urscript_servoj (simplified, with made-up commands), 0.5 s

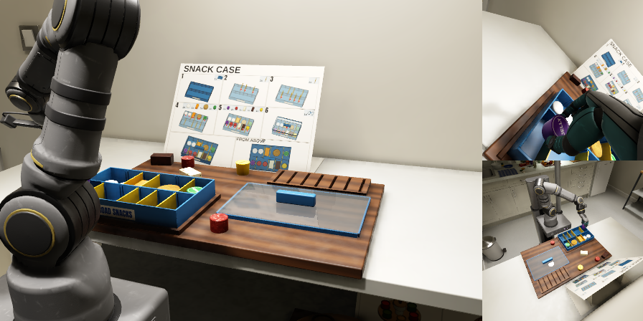R joints 75 23 128 134 -63 53 89, 346 199 99, 0 0 -100, 100 0 0, 18, tips 12 18 104, 12 59 105, 5 38 52. Torso joints 493. Base. Camera -365 -441 406, 88 35 -31, 36 -93 -2
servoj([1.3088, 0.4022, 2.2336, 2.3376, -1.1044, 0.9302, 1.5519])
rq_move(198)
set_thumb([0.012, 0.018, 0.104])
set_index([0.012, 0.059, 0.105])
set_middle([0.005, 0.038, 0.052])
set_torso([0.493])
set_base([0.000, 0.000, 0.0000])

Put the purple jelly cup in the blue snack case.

servoj([1.2820, 0.2819, 2.1486, 2.3965, -1.1494, 0.7743, 1.6534])
rq_move(245)
set_thumb([0.013, 0.029, 0.102])
set_index([0.014, 0.048, 0.103])
